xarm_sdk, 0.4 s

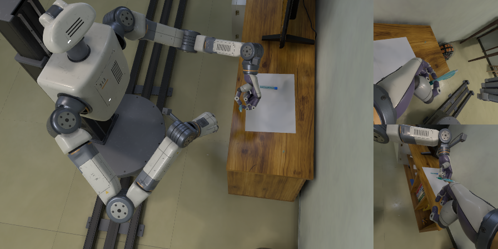R 477 -9 617, -7 15 -99, 52 85 9, 4, tips 17 33 106, 18 61 108, 6 43 74, -10 41 65, -21 39 59. L 576 128 587, -44 -81 -40, -84 21 49, 0, tips 17 -35 106, 19 -55 108, 6 -45 62, -10 -43 56, -22 -42 51. Base. Camera 757 -555 1856, -25 39 -89, 93 34 -12
right.set_servo_cartesian([477.4, -8.8, 617.4, 174.7, -8.0, 149.6])
right.set_gripper_position(37)
right.move_thumb(17.4, 33.1, 106.1)
right.move_index(18.2, 61.2, 107.7)
right.move_middle(6.1, 43.4, 74.2)
right.move_ring(-9.7, 40.6, 65.4)
right.move_little(-21.3, 39.2, 59.3)
left.set_servo_cartesian([576.4, 127.6, 586.8, 128.7, -50.7, -60.3])
left.set_gripper_position(0)
left.move_thumb(17.3, -35.1, 106.1)
left.move_index(18.7, -54.9, 107.8)
left.move_middle(6.5, -45.2, 62.4)
left.move_ring(-10.3, -43.2, 55.9)
left.move_little(-22.0, -41.5, 51.1)
base.move(0.0, 0.0, 0.0)

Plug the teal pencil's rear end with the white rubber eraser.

right.set_servo_cartesian([450.2, 22.3, 540.2, 175.0, -6.3, 167.1])
right.set_gripper_position(36)
right.move_thumb(17.4, 33.5, 106.4)
right.move_index(18.1, 61.1, 107.6)
right.move_middle(6.0, 43.3, 74.3)
right.move_ring(-9.8, 40.6, 65.3)
right.move_little(-21.1, 39.4, 59.0)
left.set_servo_cartesian([590.1, 131.0, 578.2, 128.4, -52.0, -58.1])
left.set_gripper_position(3)
left.move_thumb(17.7, -40.9, 102.8)
left.move_index(19.7, -49.8, 104.8)
left.move_ring(-10.7, -42.8, 55.3)
left.move_little(-21.3, -40.7, 51.9)
base.move(0.0, 0.2, 0.0)
